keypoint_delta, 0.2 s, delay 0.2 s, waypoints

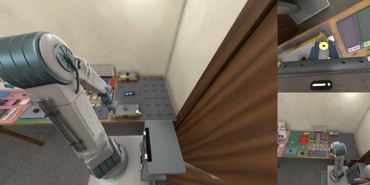R -199 611 371, 0 100 0, -94 0 35, 24. Base. Head -91 47. Camera 704, 0 74 68, 100 0 0

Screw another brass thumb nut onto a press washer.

R500504500493500502507500498 B500500500 E501500
